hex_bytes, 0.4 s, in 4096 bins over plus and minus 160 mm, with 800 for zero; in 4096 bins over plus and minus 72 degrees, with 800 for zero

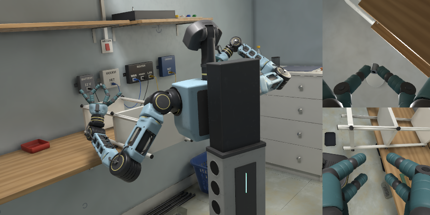R 245 216 1671, -75 60 -28, -49 -23 84, 29, tips 18 -22 131, 19 23 131, -19 22 131, -19 -23 131. L -305 224 1417, 10 -85 51, -99 -14 -4, 112, tips 19 92 115, 19 -92 115, -19 -16 133, -19 8 131. Base. Camera 1346, -2 23 97, 100 8 0

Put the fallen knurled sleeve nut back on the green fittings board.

800800800800800800BD9800800800800800800800800800800800800A8A6FFC3D888926608000800800800800800800800800800800800800800800800
